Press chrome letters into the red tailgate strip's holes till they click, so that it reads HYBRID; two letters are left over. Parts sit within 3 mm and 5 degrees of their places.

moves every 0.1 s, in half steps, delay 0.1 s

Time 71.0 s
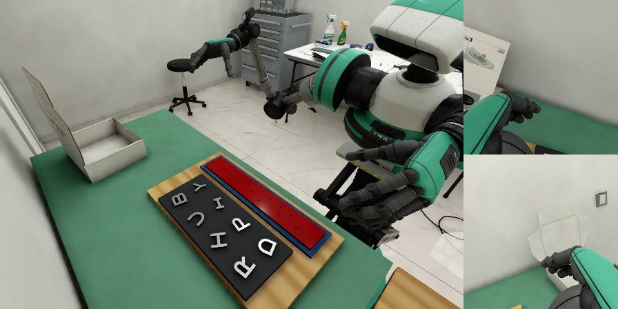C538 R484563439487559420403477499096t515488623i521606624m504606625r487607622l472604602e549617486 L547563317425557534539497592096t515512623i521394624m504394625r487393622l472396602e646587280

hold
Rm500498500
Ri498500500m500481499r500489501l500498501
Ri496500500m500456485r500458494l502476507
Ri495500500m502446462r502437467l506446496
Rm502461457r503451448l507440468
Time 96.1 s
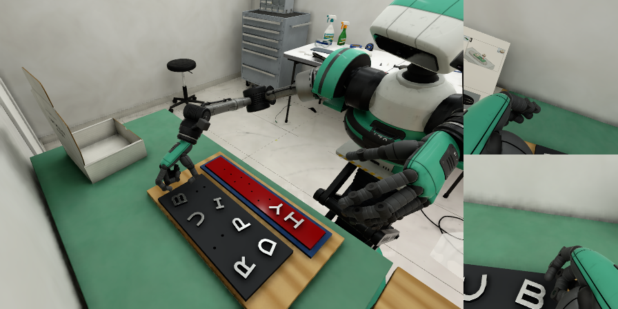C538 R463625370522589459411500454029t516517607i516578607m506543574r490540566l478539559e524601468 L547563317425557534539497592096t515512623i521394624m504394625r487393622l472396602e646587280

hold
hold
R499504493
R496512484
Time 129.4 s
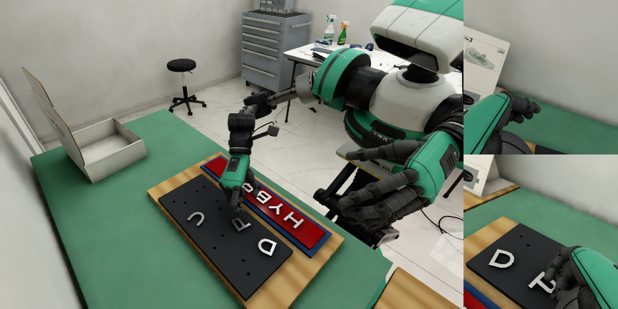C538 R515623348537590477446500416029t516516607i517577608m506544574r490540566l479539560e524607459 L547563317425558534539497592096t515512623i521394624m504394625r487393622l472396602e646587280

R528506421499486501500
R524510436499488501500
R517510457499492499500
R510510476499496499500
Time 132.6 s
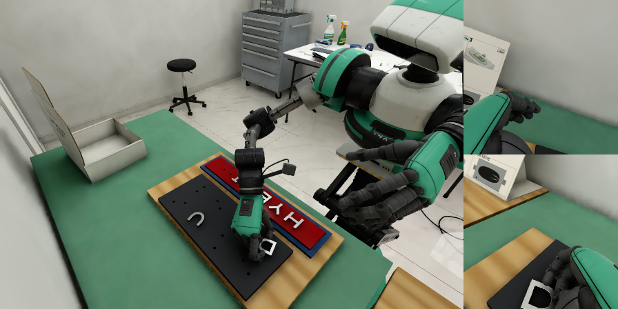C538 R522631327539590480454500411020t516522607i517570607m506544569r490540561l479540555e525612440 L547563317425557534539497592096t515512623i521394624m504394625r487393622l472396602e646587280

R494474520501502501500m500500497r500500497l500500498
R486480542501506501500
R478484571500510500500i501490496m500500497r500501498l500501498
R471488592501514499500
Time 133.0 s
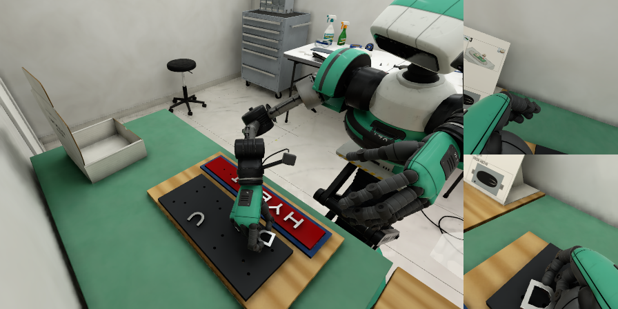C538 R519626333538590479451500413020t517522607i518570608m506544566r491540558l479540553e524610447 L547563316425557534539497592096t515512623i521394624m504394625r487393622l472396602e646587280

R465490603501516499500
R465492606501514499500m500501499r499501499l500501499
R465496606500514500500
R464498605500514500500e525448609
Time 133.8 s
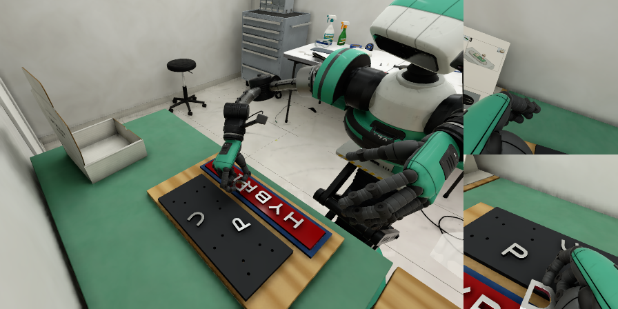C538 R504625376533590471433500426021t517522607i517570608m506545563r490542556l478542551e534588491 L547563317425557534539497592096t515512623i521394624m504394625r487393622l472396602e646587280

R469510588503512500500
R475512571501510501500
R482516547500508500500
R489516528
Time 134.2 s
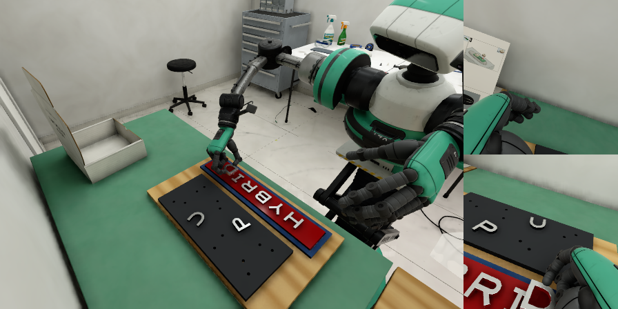C538 R498627393530590469427501432021t517522607i517570608m506545563r490542556l478542551e540561498 L547563317425557534539497592096t515512623i521394624m504394625r487393622l472396602e646587280

R496510513
hold
hold
hold
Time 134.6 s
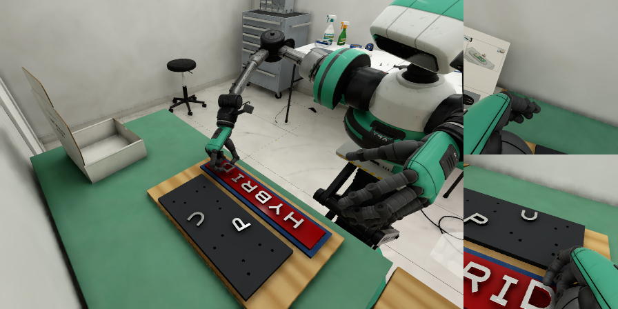C538 R497629396531590469426501432021t517522607i517570608m506545563r490542556l478542551e540560498 L547563317425557534539497592096t515512623i521394624m504394625r487393622l472396602e646587280

R500504500
R500510503499500501500
R500512503
R501510501
R500510500
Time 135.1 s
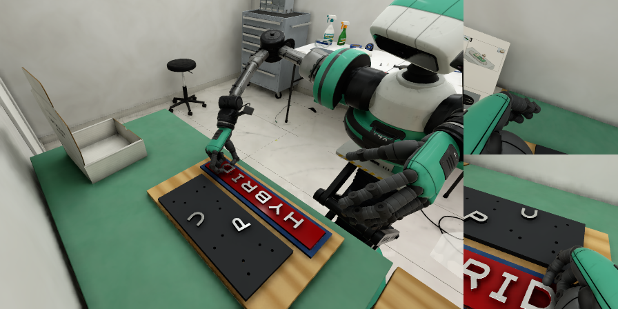C538 R497631396530590468426501432021t517522607i517570608m506545563r490542556l478542551e540560498 L547563317425557534539497592096t515512623i521394624m504394625r487393622l472396602e646587280

R500510500
R500508500
hold
hold
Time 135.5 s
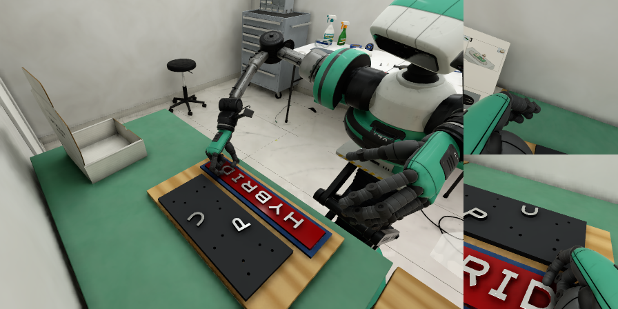C538 R497633396530590468426500432021t517522607i517570608m506545563r490542556l478542551e540562498 L547563317425557534539497592096t515512623i521394624m504394625r487393622l472396602e646587280

Rt500508497i501492497r500501500
Rt500503499i500497499r500501500
Rt500499500i500501500r500499500
Rt500498500r500499500
Rt500497500i500502500
Rt500497500i500502500
Rt499496500i499504500
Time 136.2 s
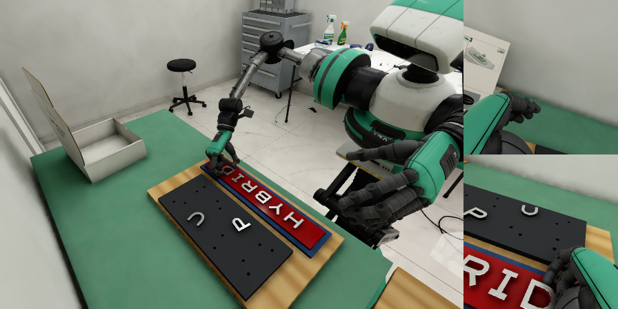C538 R497633396530590468426501432024t517519607i517572608m506545563r490542556l478542551e540562498 L547563317425557534539497592096t515512623i521394624m504394625r487393622l472396602e646587280

Rt499498500i499504500m500499503r500499502l500499501
Rm500499506r500497503l501497503
Rt500501500m500500506r500499506l500498505
R500496500m500500506r500500504l500499503
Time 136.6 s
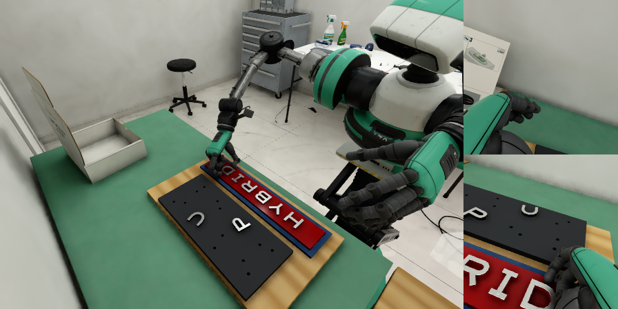C538 R497633396530590468426501432028t516517607i516576608m506544568r490540559l479539553e540562498 L547563317425557534539497592096t515512623i521394624m504394625r487393622l472396602e646587280

R500488500t500501499m500500505r500500503l500500502
R501482499r500500502l501500502
R501486499m500500502r500500502
Rr500500502l500500502
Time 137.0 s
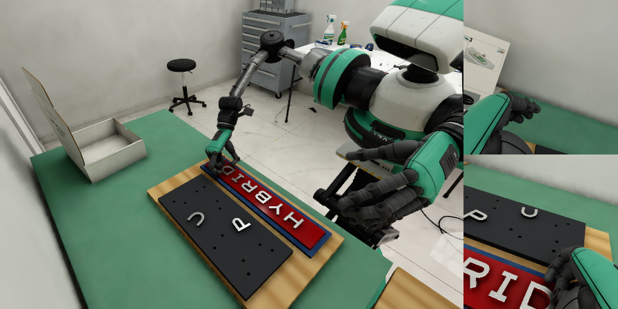C538 R497630396530590468426501432027t516518606i516576608m506544573r490540563l479539557e540560498 L547563317425557534539497592096t515512623i521394624m504394625r487393622l472396602e646587280

Rr500500502l500500502
hold
Rt500502500i500497499r500500501l500500501
Rt501504500i501495500
Rt501504500i501495500
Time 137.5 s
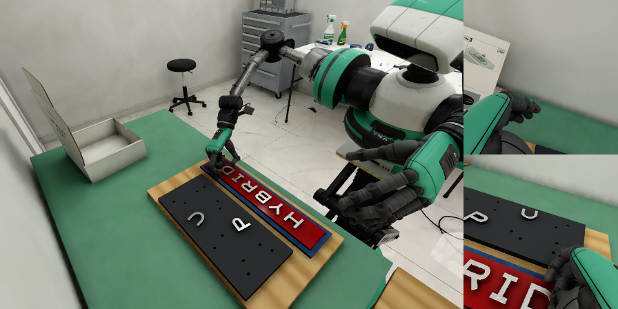C538 R497630396530590468426501432025t516519606i516575608m506544574r490540566l478539559e540560498 L547563317425557534539497592096t515512623i521394624m504394625r487393622l472396602e646587280

Rt501503500i501495500
Rt500502500i500496500
hold
Rt499499500i500498500
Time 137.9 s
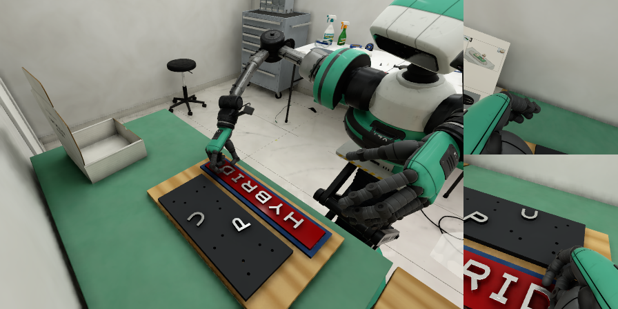C538 R497630396530590468426501432018t517523606i517568608m506544574r490540566l478539559e540560498 L547563317425557534539497592096t515512623i521394624m504394625r487393622l472396602e646587280

Rt500502499i501495498m500500499r500501499l501500499
Rt501503500i500499500m500500501r500500501l501500501
Rt500503500i500498500m500499500r499500500l501500500
Rt500502501i499502501m500500501r500500501l500500501
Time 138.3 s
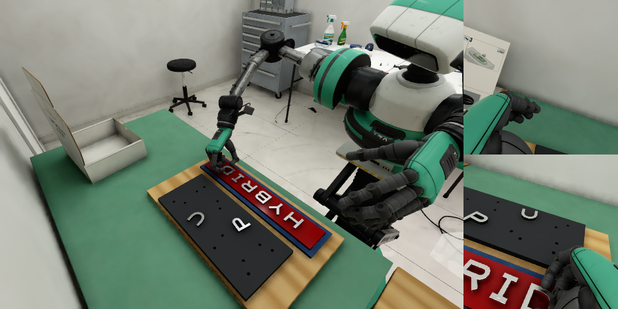C538 R497630396530590468426501432014t517526606i517566607m506543574r490540566l479539559e540560498 L547563317425557534539497592096t515512623i521394624m504394625r487393622l472396602e646587280

Ri500502500
R501502499
R501504499
hold
hold
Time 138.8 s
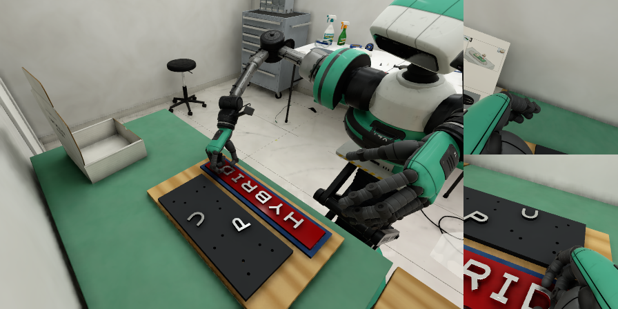C538 R497631395530590468426500432014t517527607i517568607m506544574r490540566l479539560e540561498 L547563317425557534539497592096t515512623i521394624m504394625r487393622l472396602e646587280

hold
R501504501
R501512501
R500516500
R500518500
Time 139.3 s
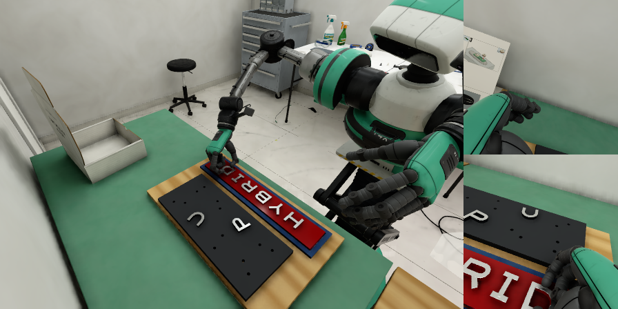C538 R497632395530590468426500432014t517527606i518568607m506544574r490540566l479539560e540561498 L547563317425557534539497592096t515512623i521394624m504394625r487393622l472396602e646587280

R500524500500500500500
R501528501t499499501i499500502
R501530501
R501534501t498498502
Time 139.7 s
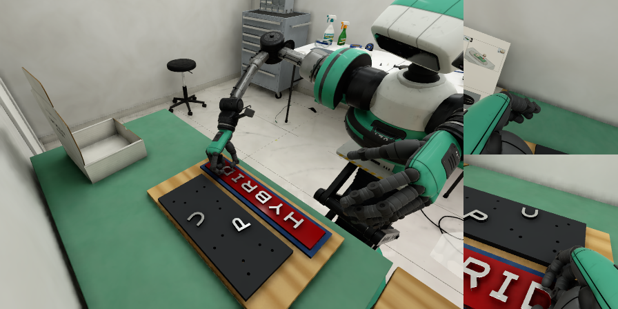C538 R497632395529590467426499432014t519527605i518567606m506544574r490540566l479539560e539562498 L548563317425557534539497592096t515512623i521394624m504394625r487393622l472396602e646587280

Rt497499503i499501503
Rt497498503i499502502
Rt498501502i500499501m500500499r500500499l500500499
Rt498504501i500496500m500500497r500500497l500500497
R501528501t498505501i500495500r500500498l501500498
R501508501t500500508i499500508
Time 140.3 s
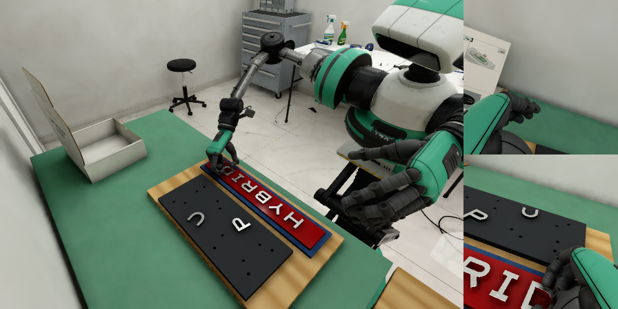C538 R497632395529590467426499432013t519527604i518566605m506544572r491540564l479539558e539562498 L548563317425557534539497592096t515512623i521394624m504394625r487393622l472396602e646587280

R500484500t499487518i497516518m500500501r500500501l500500501
R500470503t495473519i497525518m500500503r500500502l500500502
R500464511t495470512i498531512
R493450524t498483503l500500501
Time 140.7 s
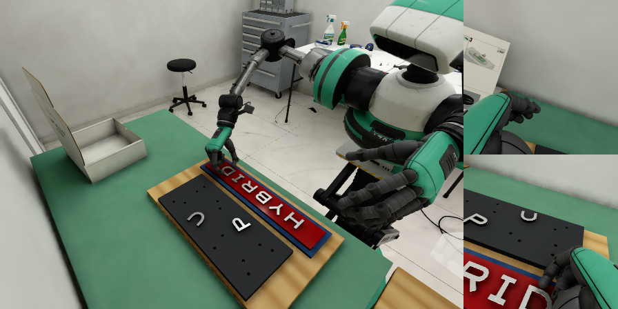C538 R497628396530590468426500432040t516509624i515585624m506544574r491540566l479539559e541557498 L547563316425558534539497592096t515512623i521394624m504394625r487393622l472396602e646587280

R487440538t499494500i500506500
R483436551t500499500i500501500
R480440557500500500500
R482448552
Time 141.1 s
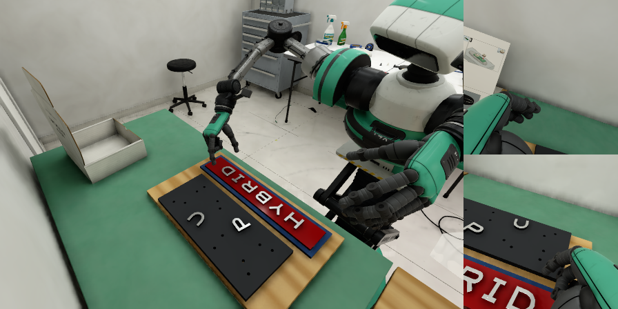C538 R494616405529590468426500432056t515498624i515595625m506544575r491540566l479539559e549550501 L547563317425557534539497592096t515512623i521394624m504394625r487393622l472396602e646587280

R486460542
R489472531
R492482520
R496492510
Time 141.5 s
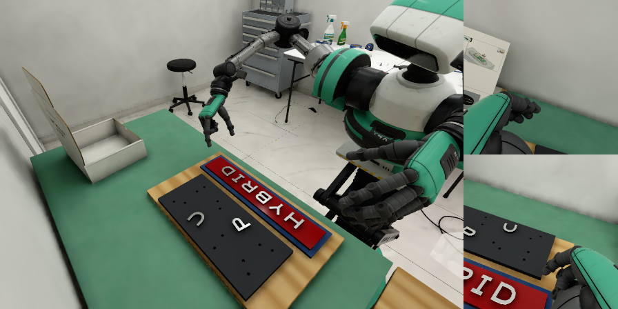C538 R491608413529590468426500432056t515499624i515595625m506544575r491540566l479539559e553548503 L547563317425557534539497592096t515512623i521394624m504394625r487393622l472396602e646587280

hold
hold
hold
hold
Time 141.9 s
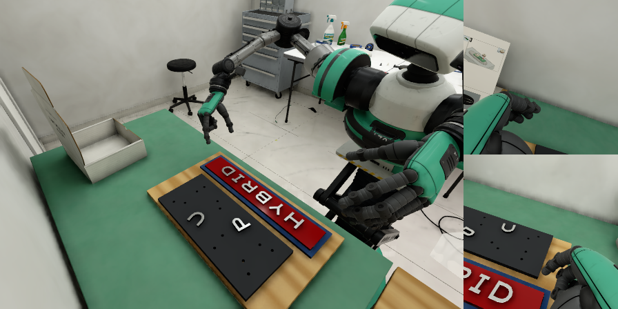C538 R491607413530590468426500432056t515499624i515595625m506544575r491540566l479539559e554548503 L547563317425557534539497592096t515512623i521394624m504394625r487393622l472396602e646587280

hold
hold
hold
hold
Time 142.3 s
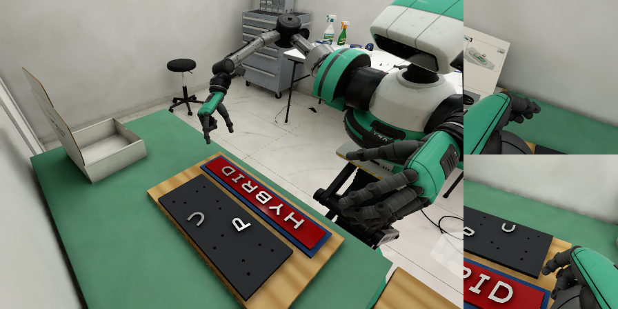C538 R491607413530590468426500432056t515499624i515595625m506544575r491540566l479539559e554548503 L547563317425557534539497592096t515512623i521394624m504394625r487393622l472396602e646587280

hold
hold
hold
hold
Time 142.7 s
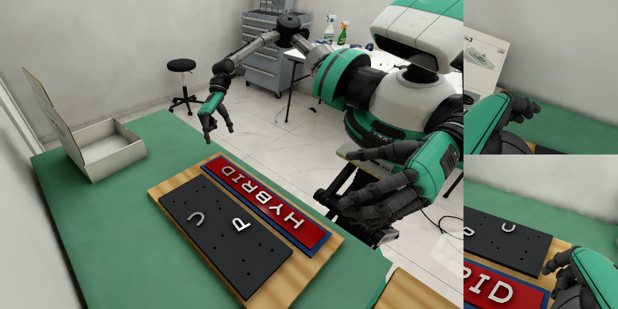C538 R491608413530590468426500432056t515499624i515595625m506544575r491540566l479539559e554548503 L547563317425557534539497592096t515512623i521394624m504394625r487393622l472396602e646587280

done
